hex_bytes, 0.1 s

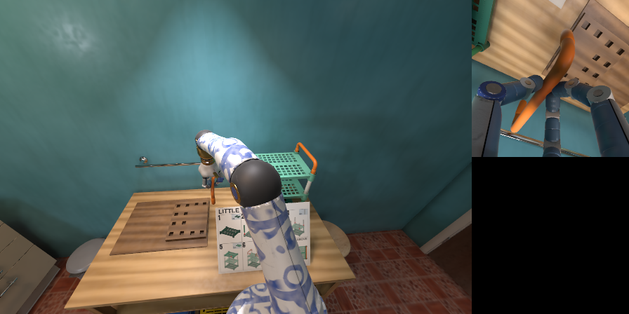R -114 517 537, -2 99 12, -100 -1 -9, 9, tips 0 -18 145, 6 7 142, -6 7 142. Base. Camera 826, 0 56 83, 100 0 0

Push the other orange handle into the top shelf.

7C2731733800800800FFF800800800800800800800800800800800800
